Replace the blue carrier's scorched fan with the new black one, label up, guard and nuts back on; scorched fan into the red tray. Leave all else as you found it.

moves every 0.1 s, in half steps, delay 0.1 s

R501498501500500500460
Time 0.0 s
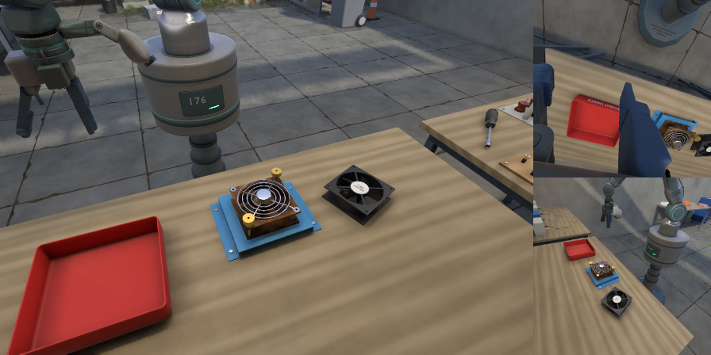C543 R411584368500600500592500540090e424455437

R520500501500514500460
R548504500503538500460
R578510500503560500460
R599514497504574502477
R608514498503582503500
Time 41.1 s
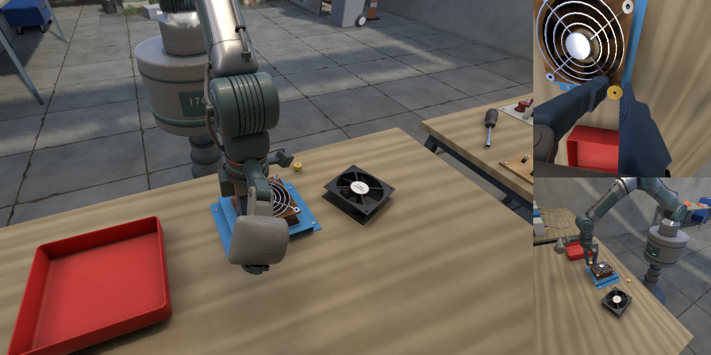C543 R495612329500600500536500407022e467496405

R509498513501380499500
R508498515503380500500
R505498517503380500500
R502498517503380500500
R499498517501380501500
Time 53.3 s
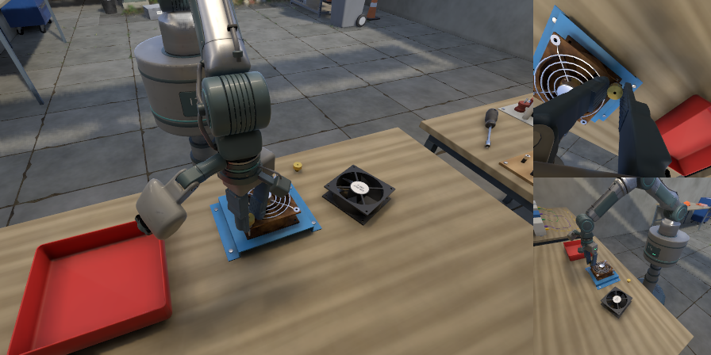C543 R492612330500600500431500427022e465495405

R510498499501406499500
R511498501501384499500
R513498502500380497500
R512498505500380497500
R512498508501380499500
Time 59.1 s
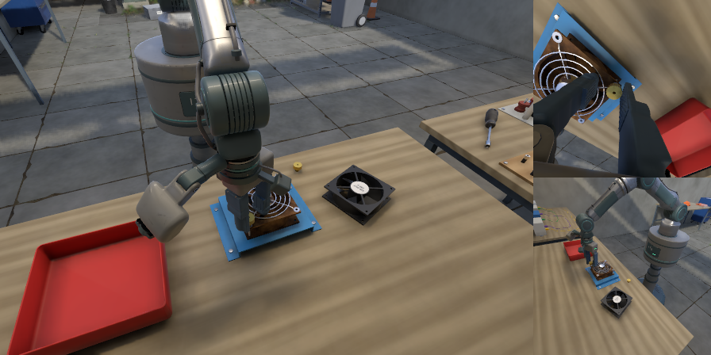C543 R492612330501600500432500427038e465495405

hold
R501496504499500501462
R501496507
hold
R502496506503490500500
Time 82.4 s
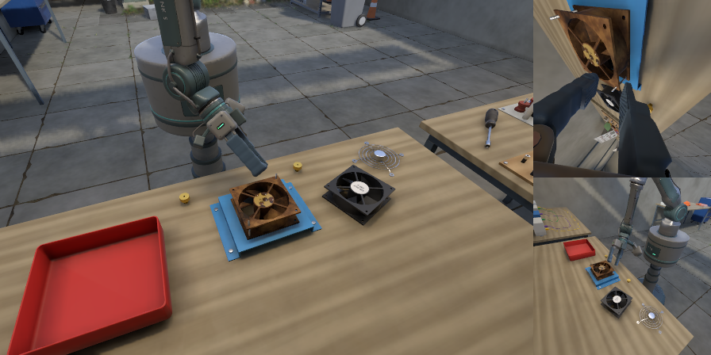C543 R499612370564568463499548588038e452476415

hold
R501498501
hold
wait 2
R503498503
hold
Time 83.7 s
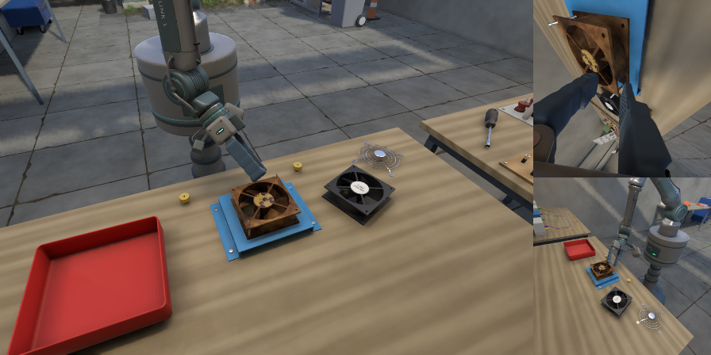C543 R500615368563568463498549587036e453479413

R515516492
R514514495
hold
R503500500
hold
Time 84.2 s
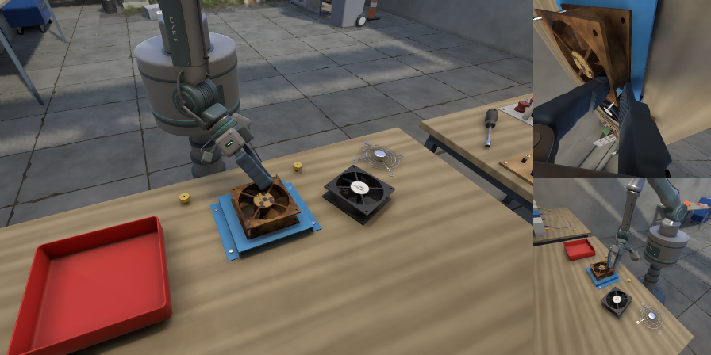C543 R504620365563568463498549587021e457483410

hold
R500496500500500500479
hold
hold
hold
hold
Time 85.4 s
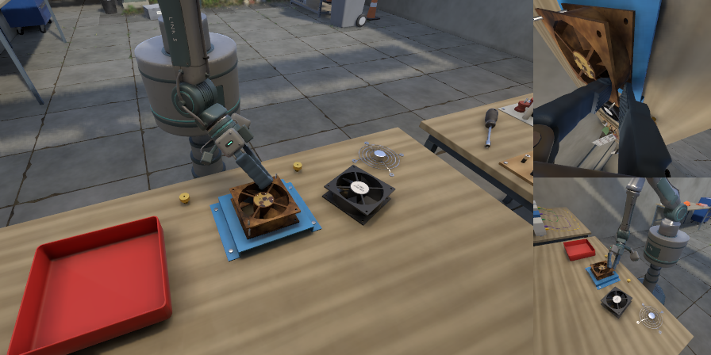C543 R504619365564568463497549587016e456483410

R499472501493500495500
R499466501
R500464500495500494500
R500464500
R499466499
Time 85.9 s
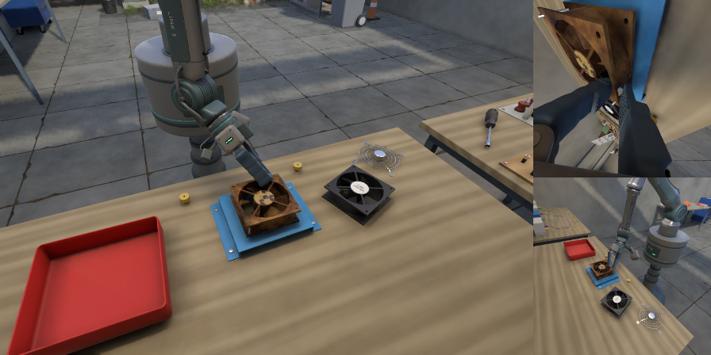C543 R504617365564568463497550587016e456481412

R500470500
R496464501
hold
hold
R497478503491500492500
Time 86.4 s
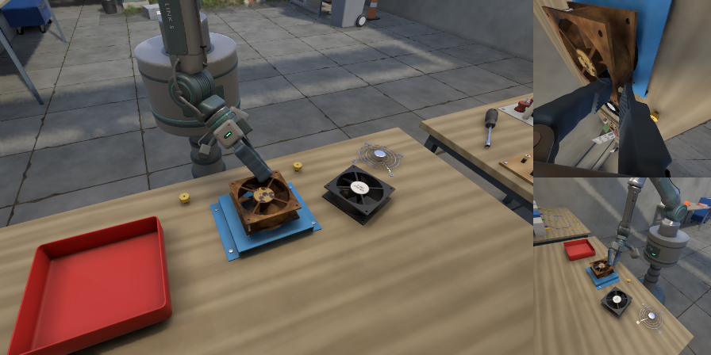C543 R504614365564568463496550586015e455478413

R497478503488498492500
R497478503489500491500
R499476501492500494500
hold
hold
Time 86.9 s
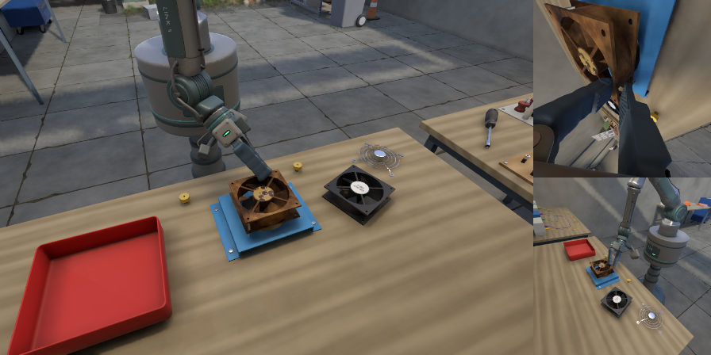C543 R503613365566565462496554584015e455479413

hold
R498486504493502498500
R498490504490500501500
R500490506489500502500
R500490506487502503500
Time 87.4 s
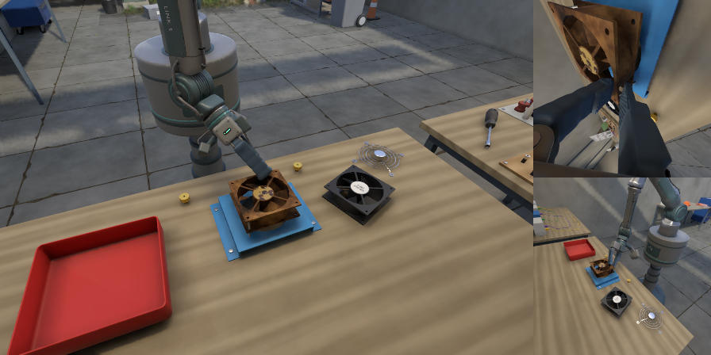C543 R503613366565564460494557582014e455479413

R500492506487502503500
R500490506487500503500
R500484506493500501500
R500476506500502497500
R503472503
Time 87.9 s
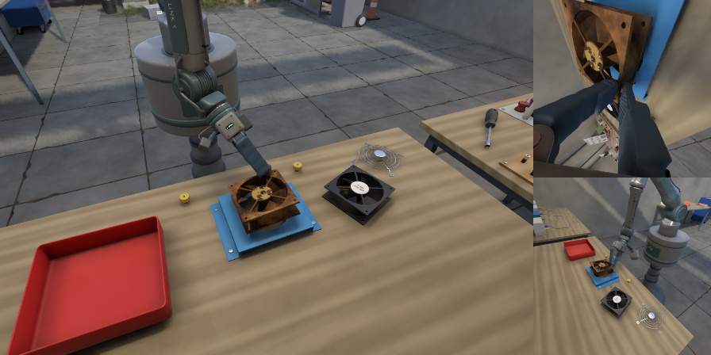C543 R503612366562564455491563577000e457478414

R506490498505502493500
R502500496
hold
R500498500
R500496503500500500521
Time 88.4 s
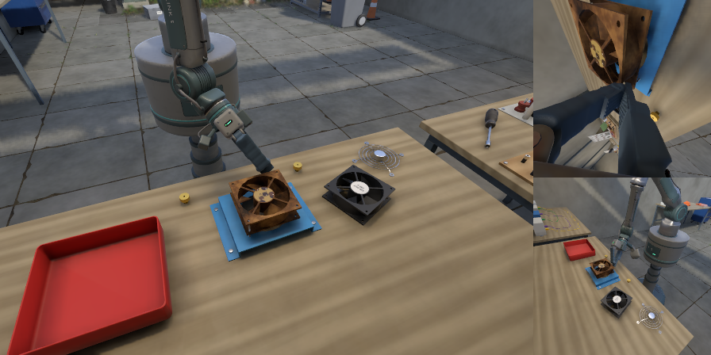C543 R504610366564563457493561579000e456477415

R494490505
R487482509
R482476513
R482476513
R488484508
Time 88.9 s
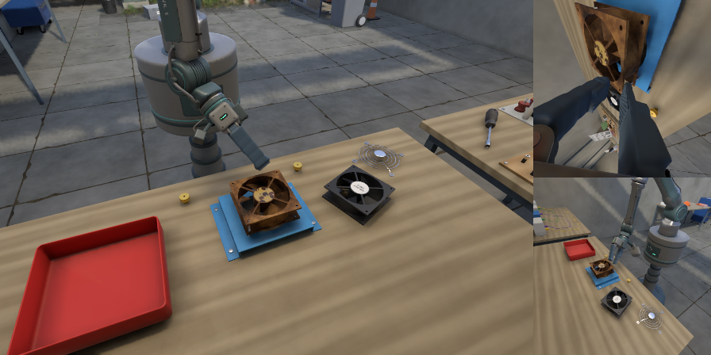C543 R501606368564563457493561579021e454474417

hold
hold
R497506503521506500500
R493512504538512498500
R493506501528508499500
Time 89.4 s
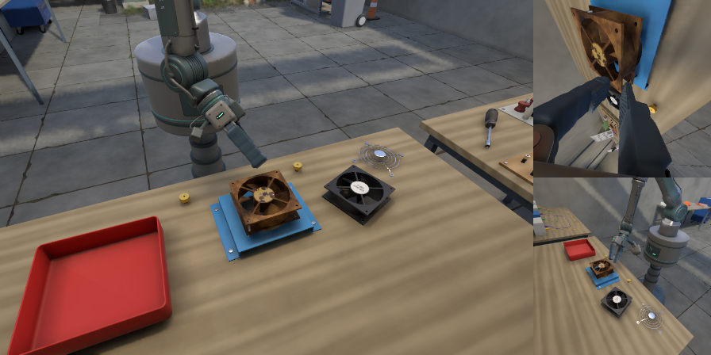C543 R499606368563567461496552585021e452472418

R496502501511502501500
hold
hold
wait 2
R509508498499500499500
R516520494499502499500
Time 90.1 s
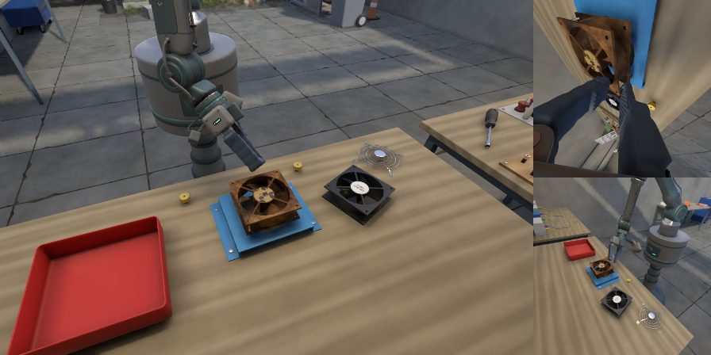C543 R499607368562570466498545589021e451471418

R520524493
R519518494
R516514494
R512512495
R506506498
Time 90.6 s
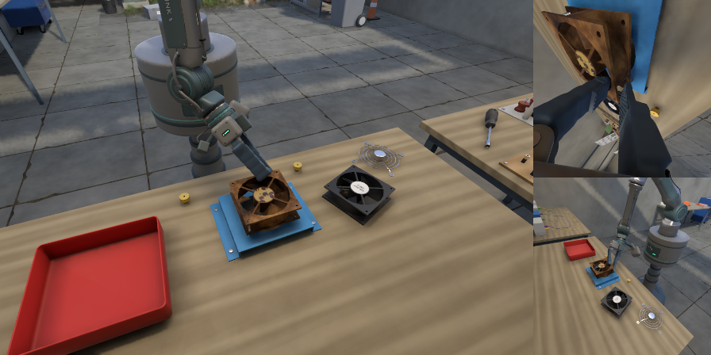C543 R503612366563570465499545589021e455477415

R503500500
hold
hold
R499496501500500500479
R500496500
R500496500
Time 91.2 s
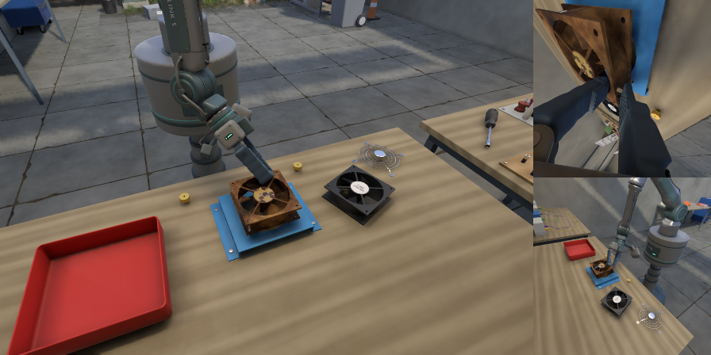C543 R504614365563570465499545589021e456478414

hold
hold
R500498503499502499500
R498498504492500497500
R497496505486500496500
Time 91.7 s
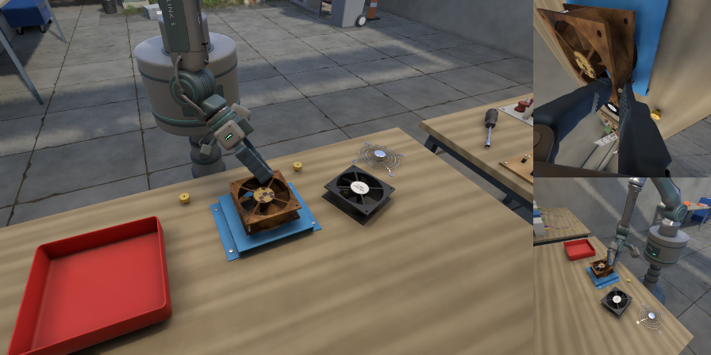C543 R504614365563570466498545589016e456478414

R498496507484500500500
R500496506484500506500
R500494506484500506500
R500494506487498506500
R501490504494498502500
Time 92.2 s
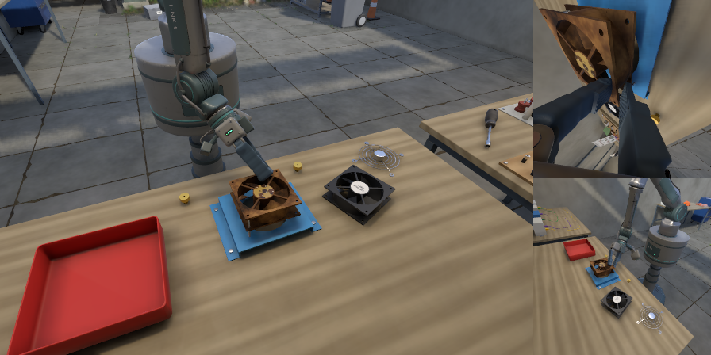C543 R504614365562566458498556583016e457479414

R500484503501500499500
R500478503503500497500
R500474503503500495500
R500468503503502492500
R500468503
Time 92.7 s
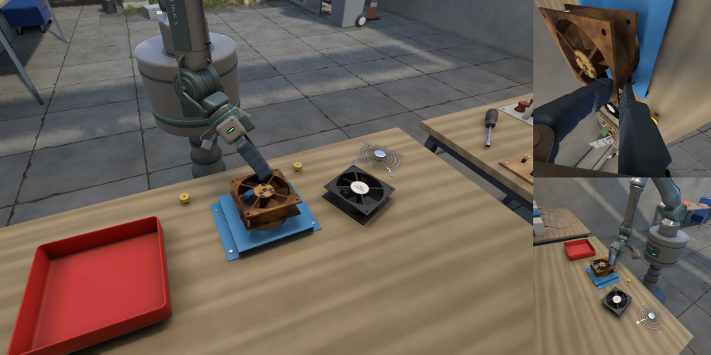C543 R504613365561568460496554584015e457477415

R500476503496500496500
R501484504492500497500
R501486504487500498500
R501486504487500501500
R501486504492500499500
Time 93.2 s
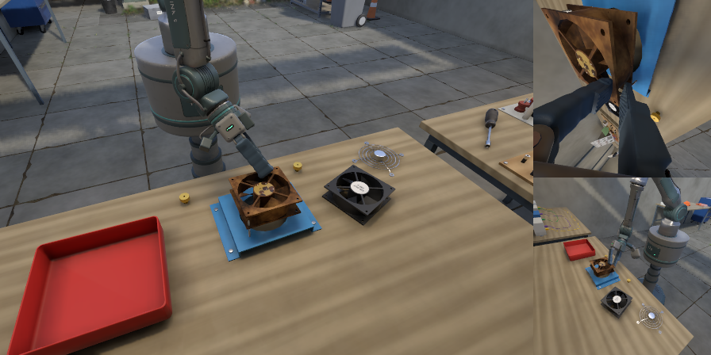C543 R504612366561567458496556583015e457476416

hold
hold
R500492503496500501500
R498496504494500505500
R498496504493500507500
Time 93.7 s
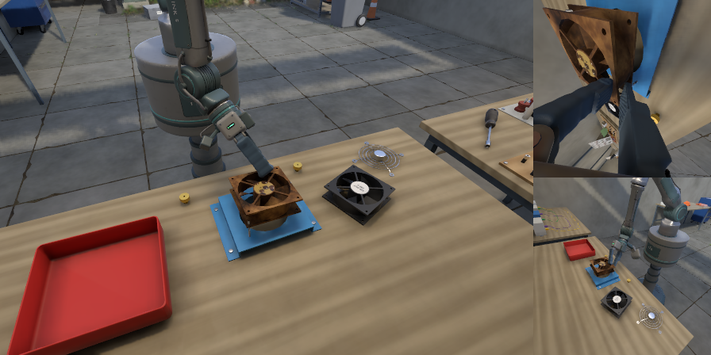C543 R504612366560567456495558582015e458476416

R498494504491500505500
R500486503496500501500
R500476503500500497500
R501470501502500496500
R501468501502502493500
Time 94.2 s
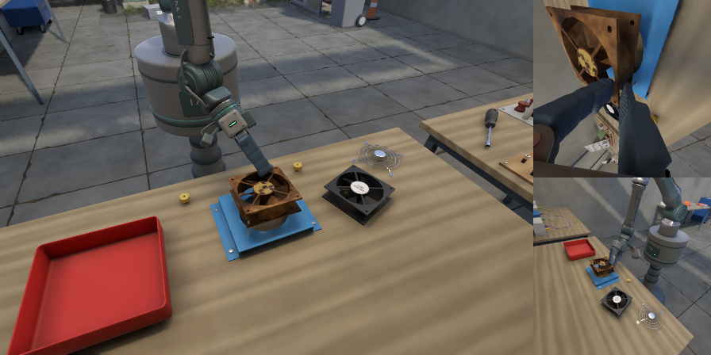C543 R503611366558569456493558581014e458475417

R500476503498502494500
R500484503493502495500
R501486504490502498500
R501486504490502498500
R501486504493502498500
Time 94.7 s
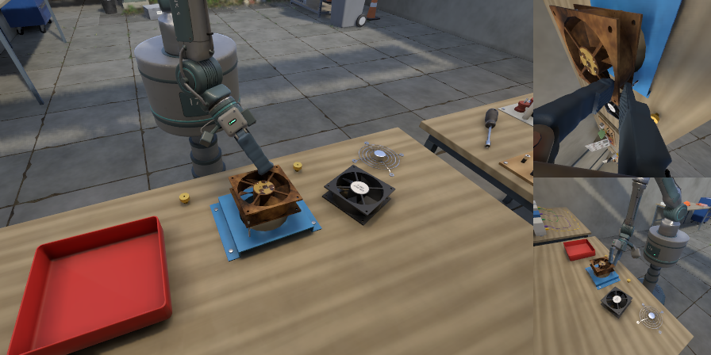C543 R503610366558568456493559581014e458474418

hold
hold
R500490506494500502500
R498494504493500507500
R500496506490500506500
R501494504488500505500
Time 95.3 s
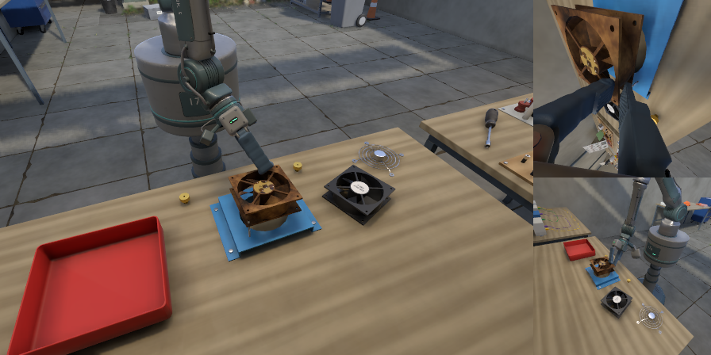C543 R503610366557569454491560579014e459474418

R501488504
R500480503497500500500
R500476503
hold
R503486503
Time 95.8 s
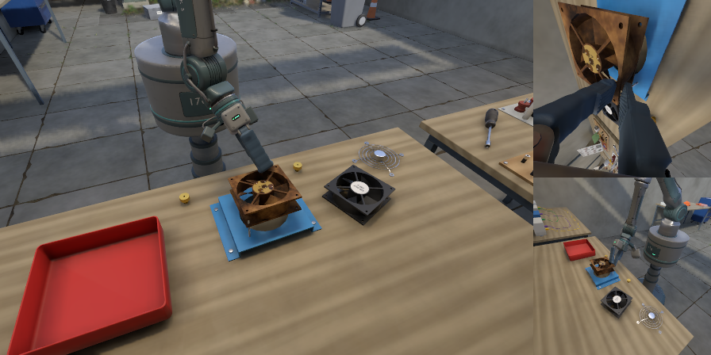C543 R503609366554569452488563577000e460472420

R500504500
hold
hold
R500496503
R498496504500500500521
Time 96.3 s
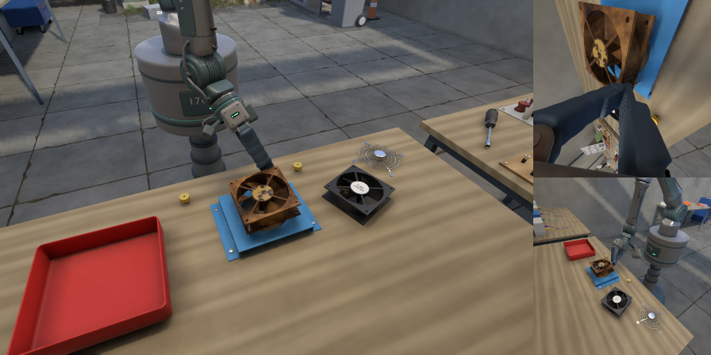C543 R503608366555568451490563577000e460472420

R494488508
R488478511
R486472515
R488474513
R492484509
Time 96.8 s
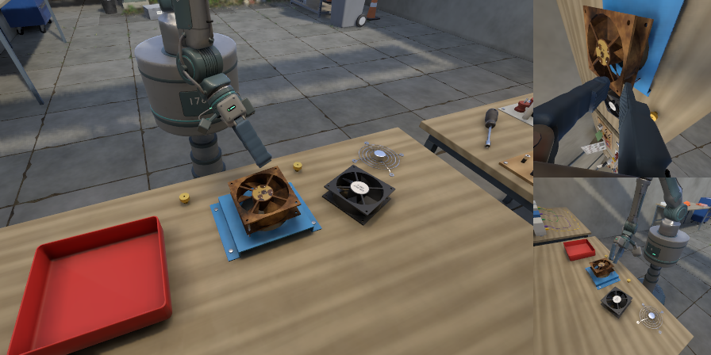C543 R501604368555568451490563577021e458469422

hold
hold
R494502500513502488500
R490508498528502475500
R486510496534502472500
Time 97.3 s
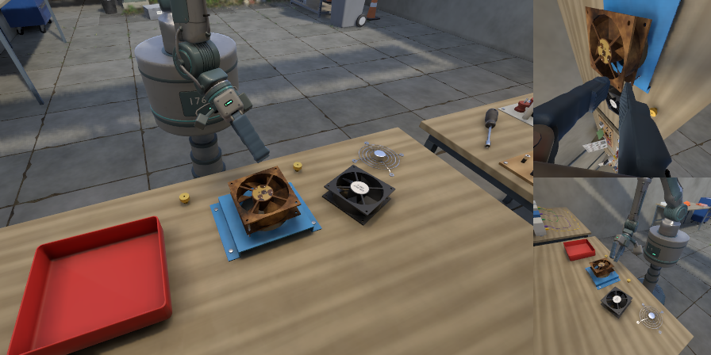C543 R500603369557568454492561579021e455468423

R487508498531502475500
R491502502521500484500
hold
hold
R501498501
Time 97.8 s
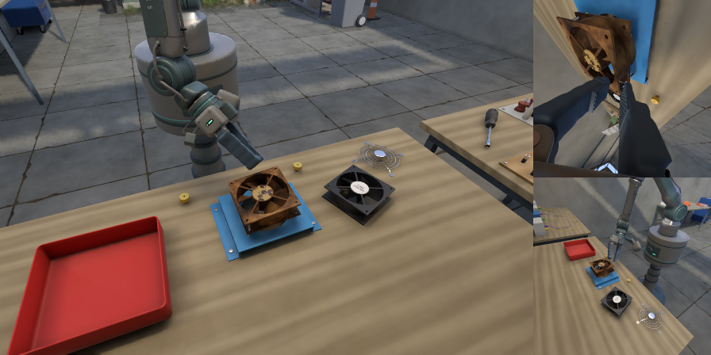C543 R498605368569565468502542591021e448472417

R503500500
R509510498
R516518494
R519522491
R520518493
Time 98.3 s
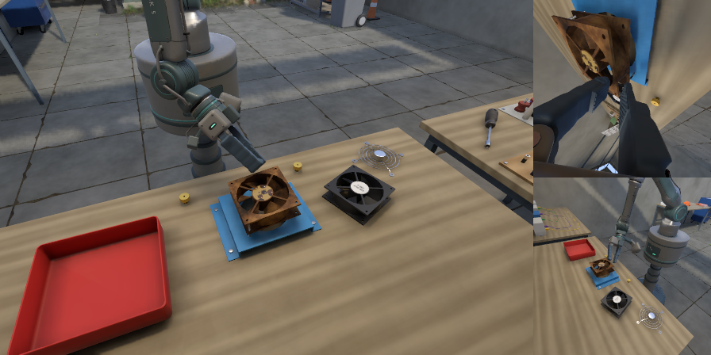C543 R499607367569565468502542591021e449475415

R519514494
R514512495
R509506498
hold
hold
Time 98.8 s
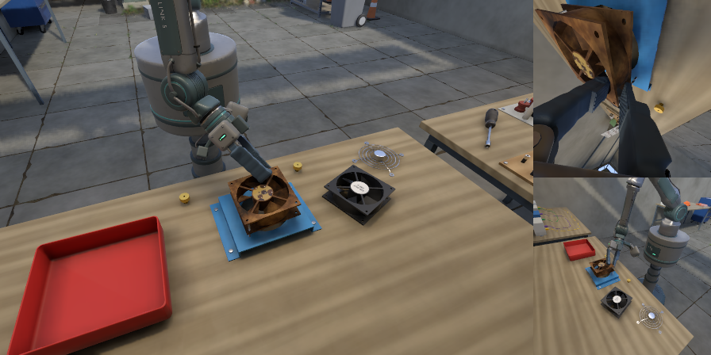C543 R504612365568565468502542591021e453479413

hold
hold
R499498501499502501479
R500496500
R500496500500500500500
hold
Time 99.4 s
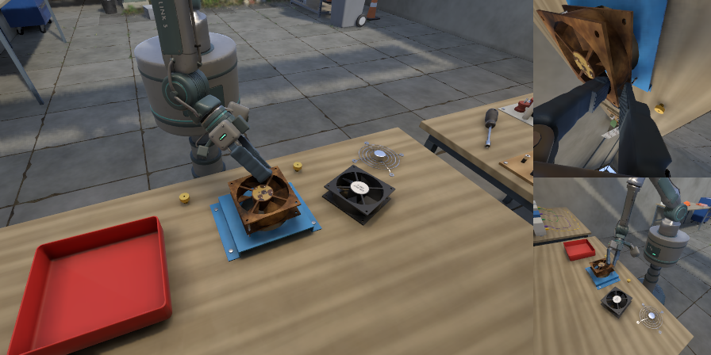C543 R504612365568566467503543590021e453478413

hold
hold
R500496503494500505500
R500496503490498509500
R501494504487498509500
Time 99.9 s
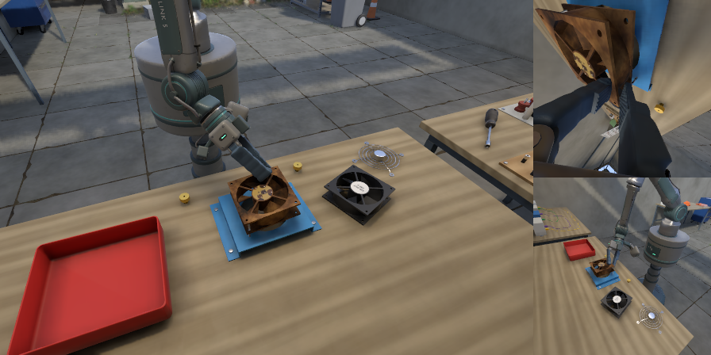C543 R504612365568566467502543590016e453478413

R501496504485500508500
R501496504485500508500
R501496504487500506500
R501496504486498505500
R501494504486498505500
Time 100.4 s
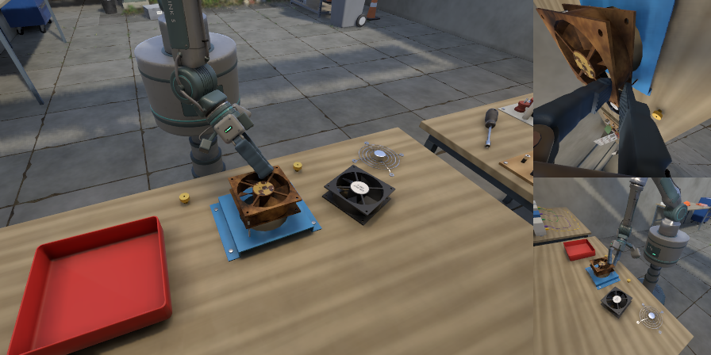C543 R504611365563567460498553585016e456477415

R500490503
R500484503
R500482503499500496500
R499480501
R500482503
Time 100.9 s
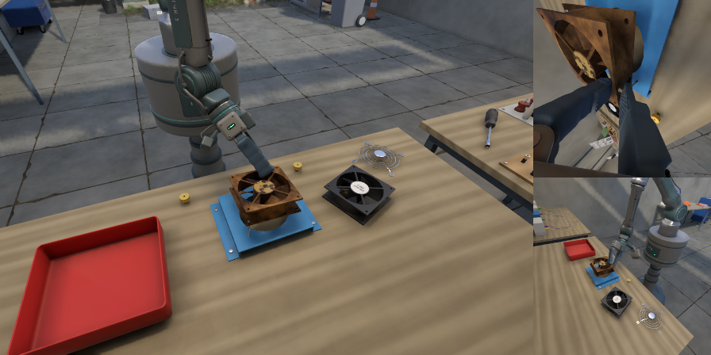C543 R504611365561567457496556583016e457476416

R500486503495500497500
R500488503
R500488503495500497500
hold
hold
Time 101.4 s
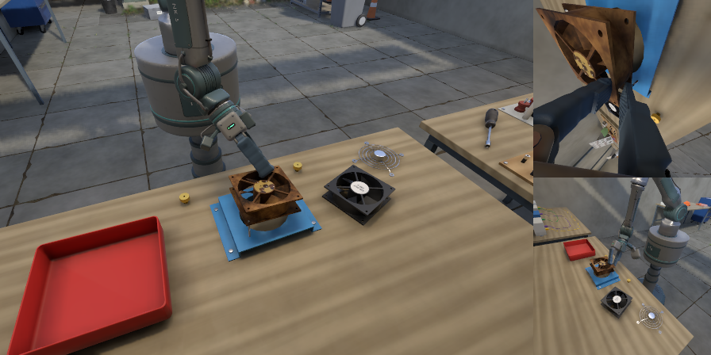C543 R504611365561567457496557582016e458476416

R500492503497500500500
R500496503497500503500
R500498503
R500496503
R500488503500500500500
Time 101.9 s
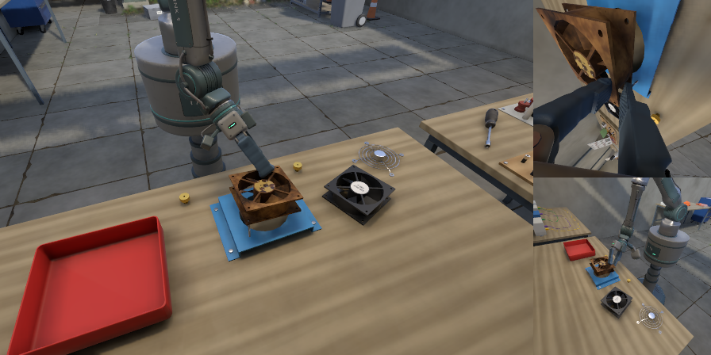C543 R504611365560567456495558582016e458476416

R499480501501500499500
R499474501503500497500
R499472501
R499476501
R500488503493500495500
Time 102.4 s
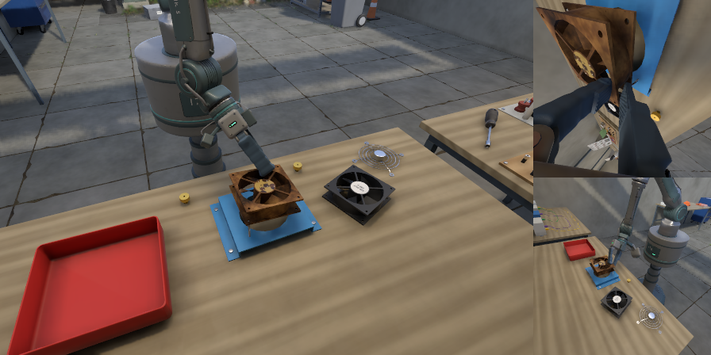C543 R504610365559570459494554584016e458474418

R500490503492500497500
R500490503492500499500
hold
hold
R499492501499498496500
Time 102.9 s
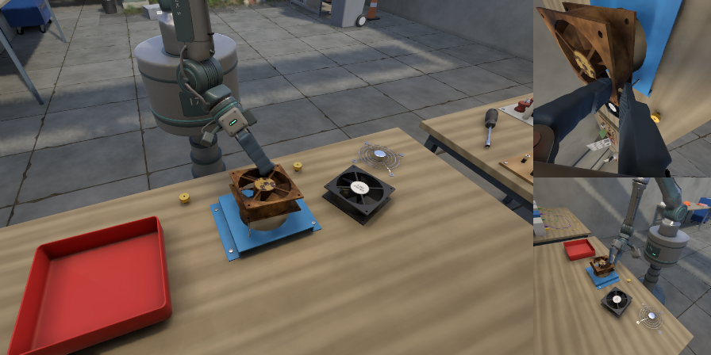C543 R504610366559568457494557582016e458474418

R499492501499498493500
R499490501
R500486503
R500484503
R500480503
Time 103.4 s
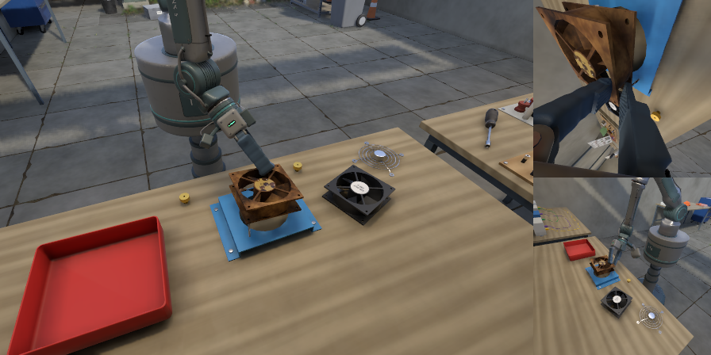C543 R504610365560568458494556582015e457475417

R499478501
R499476501
R499476501
R499476501
R499476501
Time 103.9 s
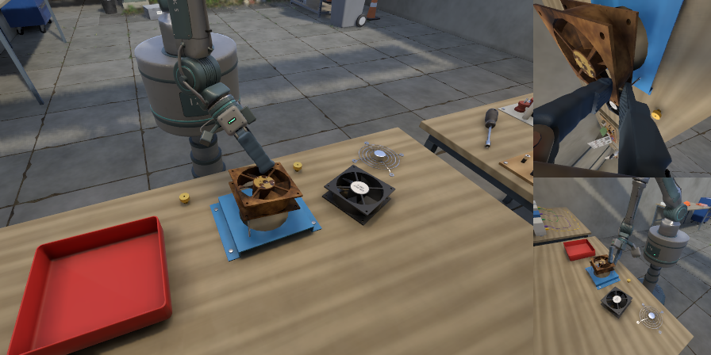C543 R504608366560568458494556583015e457473418

R497464503
R497462503
R497466503
R494482505
R494488502
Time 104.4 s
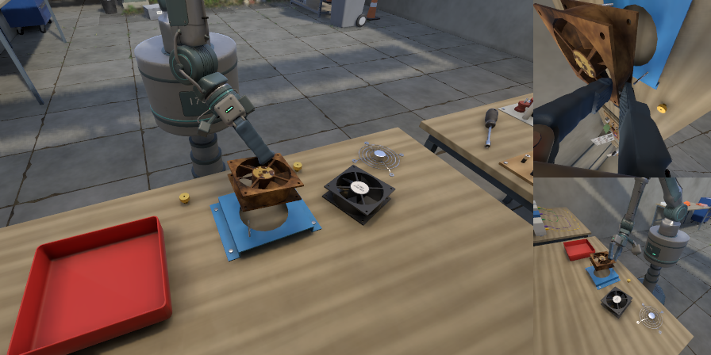C543 R504602366561566457495557582015e456469422

R479490489500500500500
R459490472
R439502450501502499500
R424502436
R413500430
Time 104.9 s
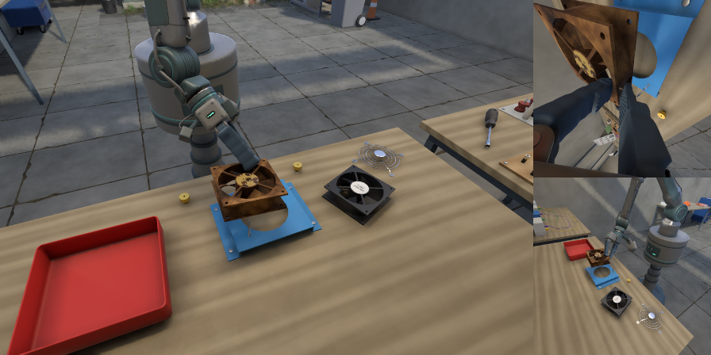C543 R494601358562567459495555583015e449469420

R409494431499504499500
R409494434500504500500
R408494435500504500500
R407494438500502500500
R404496441501502499500
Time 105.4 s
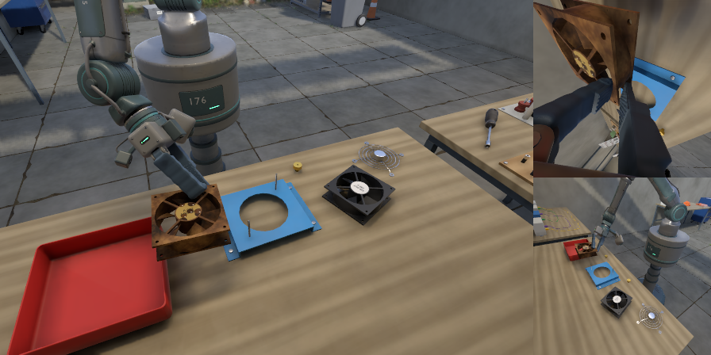C543 R470601339562567460497553585015e433475414

R403496445501504499500
R403494447500504500500
R407494452500502500500
R412496455500502500500
R426502464500504500500
